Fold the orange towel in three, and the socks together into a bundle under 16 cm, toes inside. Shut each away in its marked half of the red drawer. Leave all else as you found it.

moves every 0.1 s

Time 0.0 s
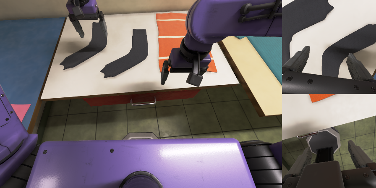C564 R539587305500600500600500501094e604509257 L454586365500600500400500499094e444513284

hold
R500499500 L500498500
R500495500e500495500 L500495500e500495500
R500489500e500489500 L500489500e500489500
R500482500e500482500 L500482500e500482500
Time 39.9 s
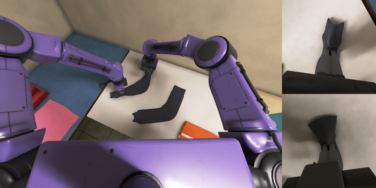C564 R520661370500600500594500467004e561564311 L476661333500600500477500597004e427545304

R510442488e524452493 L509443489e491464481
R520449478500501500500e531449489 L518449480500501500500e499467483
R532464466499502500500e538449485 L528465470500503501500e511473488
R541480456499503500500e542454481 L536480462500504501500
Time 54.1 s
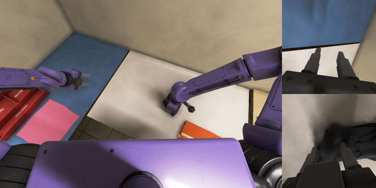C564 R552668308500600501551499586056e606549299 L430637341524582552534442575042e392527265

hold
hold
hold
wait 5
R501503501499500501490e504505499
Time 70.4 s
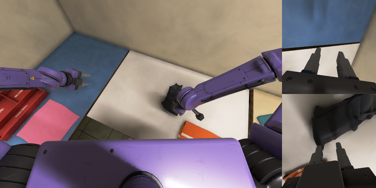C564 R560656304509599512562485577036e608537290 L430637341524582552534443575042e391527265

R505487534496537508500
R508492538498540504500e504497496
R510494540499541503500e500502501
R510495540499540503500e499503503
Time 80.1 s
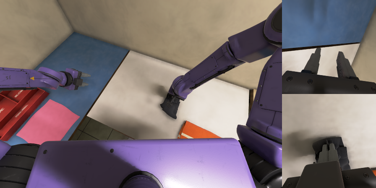C564 R559663324511597521588500453005e580531300 L430637341524582552534443575042e392527265

hold
hold
hold
hold
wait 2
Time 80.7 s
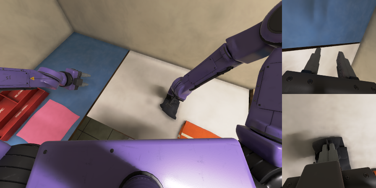C564 R558664323511597521588500453005e580532301 L430637341524582552534443575042e391528265

R500500499500500500540
R500499499500500500540
R500498500500500500531
R500495500500499500500
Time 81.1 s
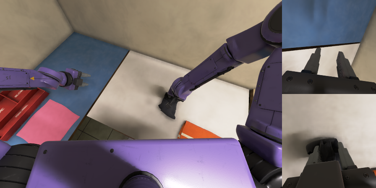C564 R558663323511597521588500453045e580532301 L430637341524582552534443575042e391528265

R499484499499493500500
R498474497498485499500
R496469493496475498500
R494473487494467498500
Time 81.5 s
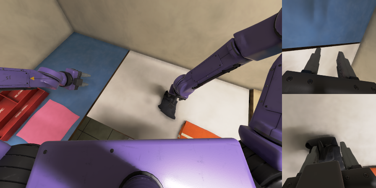C564 R558657322509597521594499465056e579525296 L430637341524582552534443575042e391528265

R492483484493461498500
R491492483493459498500e506492491
R491500482493458498500
R490505480493458498500
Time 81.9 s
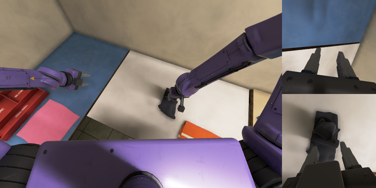C564 R555652317503599516599495510056e580520292 L430637341524582552534443575042e391528265

R490507479493457498500
R489507479493457498500e505507505
R490507479493457498500e507509506
R490507479493458498500e509511507
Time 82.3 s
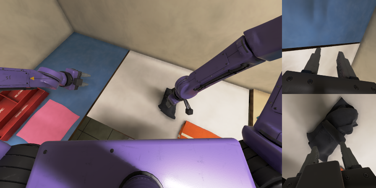C564 R552655310499600509583496555056e582522293 L430637341524582552534443575042e392528265

R491507478493458498500e508512507
R491507479493460498500e507512508
R494505485495471498500e505509506
hold
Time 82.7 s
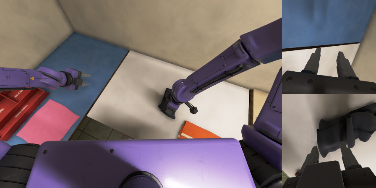C564 R549657303500600501551500586056e584526295 L430637341524582552534443575042e391527265

R499501497499494500500
R500500499
hold
hold
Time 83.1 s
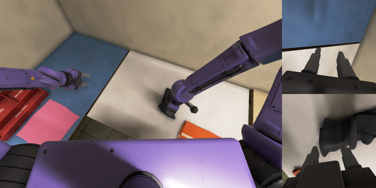C564 R548657303500600500546500589056e585526296 L430637341524582552534443575042e391527265

hold
R499507500500498500500
R499515500500496500500
R499522500500494500500
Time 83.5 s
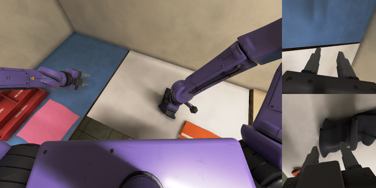C564 R548659303500600500545501589056e584528297 L430637341524582552534443575042e391527265

R498524500500493500500
R498525500501493500500
R498523499501494500500
R499516500
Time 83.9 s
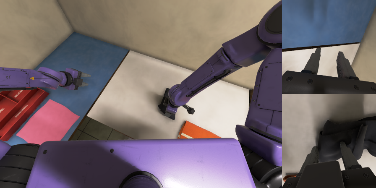C564 R548667303500600500538500593056e580534302 L430637341524582552534443575042e391527265

R499508500500498500500
hold
hold
hold
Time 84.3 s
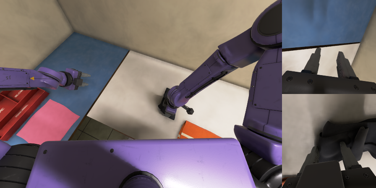C564 R548668303500600501536499593056e579535303 L430637341524582552534442575042e391528265

hold
R500504499
hold
hold
hold
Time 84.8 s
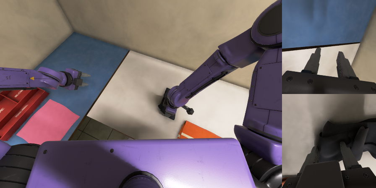C564 R548668303500600501536499593056e579535303 L430637341524582552534442575042e391528265

R500504501499500501490
R501504502499500501490
R501504503498500501490
R501503503498500500490
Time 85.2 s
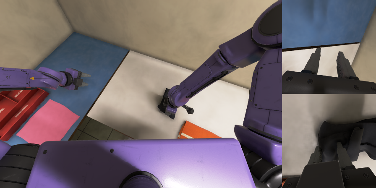C564 R548668304500600502536499593037e579535303 L430637341524582552534442575042e391528265

R501504503498499500490
R501504503499500500490e504504502
R501504502499500501490e505505502
R501504502499500501490e505504502
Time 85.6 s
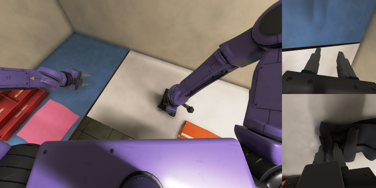C564 R548668305500600501536499593020e579535303 L430637341524582552534442575042e392528265

R502504503498500501490
R502504503499500500490
R502504504499500500492
R502504505499500500493
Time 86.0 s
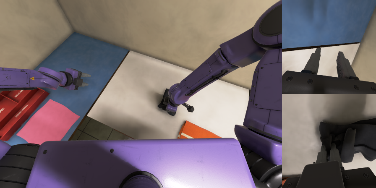C564 R549668306500600501536499593012e580535303 L430637341524582552534442575042e391528265

R503504506499500500494
R503504506499500500494
R503504506500500500495
R503504506
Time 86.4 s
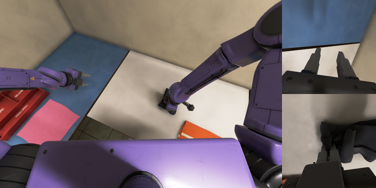C564 R549668307500600500535500593010e580535303 L430637341524582552534442575042e391528265

R503504505
R503504505
R503504504
hold
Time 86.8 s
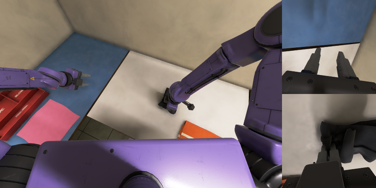C564 R549668308500600501535500594010e581535303 L430637341524582552534442575042e392528265

hold
hold
R503494505497501501500e513499496
R504484509493501502500e530498490
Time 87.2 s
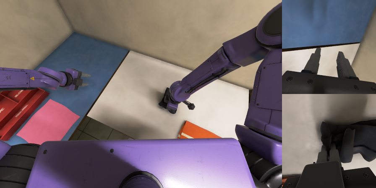C564 R550667309499600499536501593010e582535303 L430637341524582552534442575042e392528265

R506476515489501504500e551504485
R507472518485500505500e560512483
R509474523482500507500
R511479528480500508500
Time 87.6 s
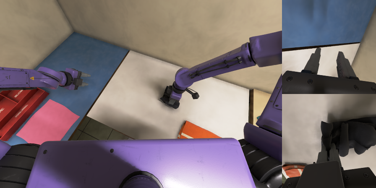C564 R552659315494598484536517592009e598537298 L430637341524582552534443575042e391527265

R512486532479500509500
R513492533479500509500
R512498532479500509500
R511503529480500508500
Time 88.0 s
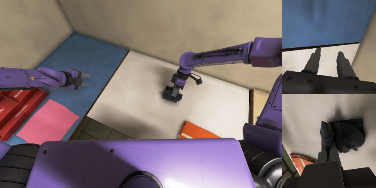C564 R556656324486592464534539586009e605548298 L430637341524582552534443575042e392527265

R508510523482500507500
R505515516485500506500
R503513509
R501508504496500503500
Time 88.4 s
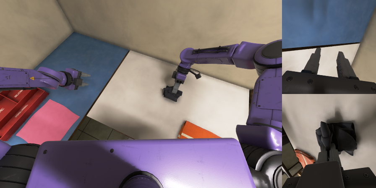C564 R558660331480582447530557577009e601560304 L430637341524582552534443575042e392527265

R501503501499500501500
hold
hold
hold
hold
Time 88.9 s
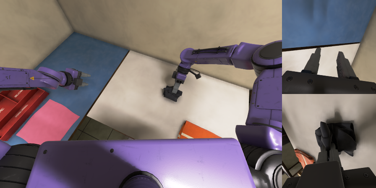C564 R558660331479582447529557577009e600561304 L430637341524582552534443575042e392527265

hold
R498495494505500498500
R496490489511500495500
R494488483517500493500
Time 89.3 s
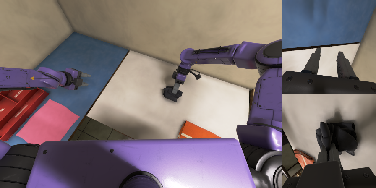C564 R558659330481585450531553579009e602558303 L430637341524582552534443575042e391527265

R492490479519500493500e513464483
R491495476520500493500
R490500475520500493500
R490505476520500492500
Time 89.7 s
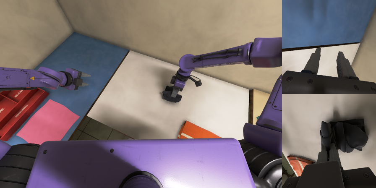C564 R555657323489595471535531588009e605546298 L430637341524582552534443575042e391527265

R490509476520500492500
R491513478519500493500
R492517479519499493500e442471509
R493519481517499494500e425475510
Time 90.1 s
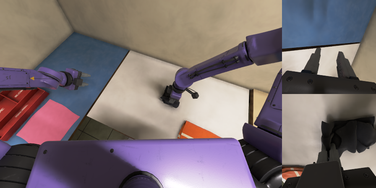C564 R552661316498600493536508593009e593535299 L430637341524582552534443575042e391527265

R494519483515499495500e421483509
R495513487510500497500e440491505
Re467497502
hold
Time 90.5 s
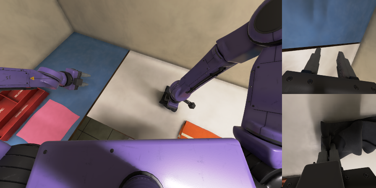C564 R551666311502600506536493593009e573531301 L430637341524582552534443575042e392527265

hold
hold
hold
hold
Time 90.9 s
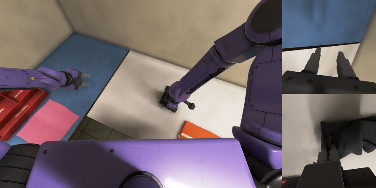C564 R550666311502600506536493593009e571531301 L430637341524582552534443575042e391527265

R500499500500500500540
R500498500500500500540
R500497500500500500533
R500494500
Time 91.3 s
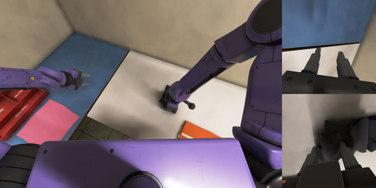C564 R550666311502600506536493593056e571530301 L430637341524582552534443575042e391527265

R501484501498500500500
R502472505497500501500
R507467518495500502500
R513469531495500503500
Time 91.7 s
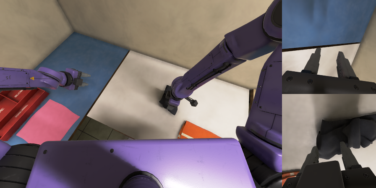C564 R552659313502600504536495593056e577525297 L430637341524582552534442575042e392527265

R521481546e568518492
R525492556497500501500
R524500556
R520502548
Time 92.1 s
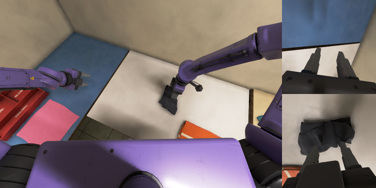C564 R558654329500600500536500593056e595532295 L430637341524582552534443575042e391527265

R514502531
hold
R503500505
hold
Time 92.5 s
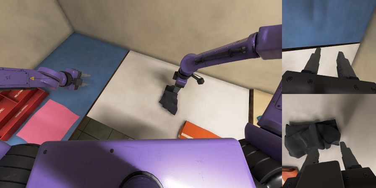C564 R562655336500600500536500593056e598535296 L430637341524582552534443575042e391527265

hold
hold
hold
R502508506500499500496
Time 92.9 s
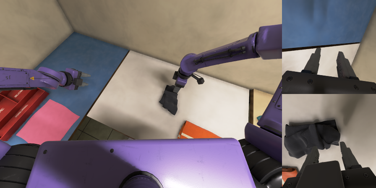C564 R562654337500600500536500593056e598535296 L430637341524582552534443575042e392527265

R503516512500497500500
R504525515
R504529513
R503529508500499500500
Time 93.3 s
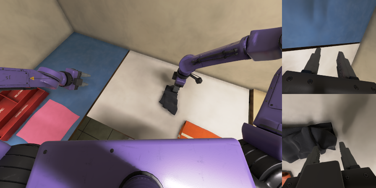C564 R563661341500600500534500594052e597541300 L430637341524582552534443575042e391527265

R501525503
R500517501e499513506
hold
hold
